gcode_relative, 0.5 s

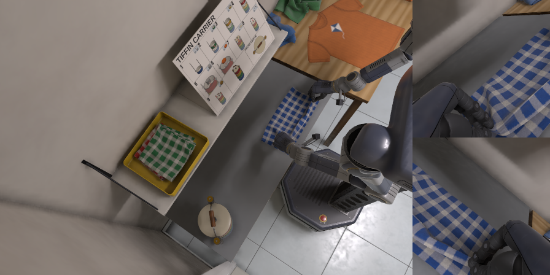R 307 -193 47, 7 10 -99, 98 17 8, 0, tips 17 41 125, 25 46 124, 8 52 125, -10 43 56, -22 42 51. L 320 84 50, 4 -16 -99, -96 27 -8, 0, tips 14 -40 125, 24 -51 126, 6 -52 126, -10 -43 56, -22 -41 51. Base. Camera 205 588 1484, 29 -21 -93, -82 -56 -13

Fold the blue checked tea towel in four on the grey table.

T1 G91 G1 X-0.4 Y0.9 Z0.0 A-0.2 B2.5 C-0.8 S0.0
T2 G91 G1 X-1.0 Y-0.1 Z0.1 A0.8 B2.3 C0.4 S0.0
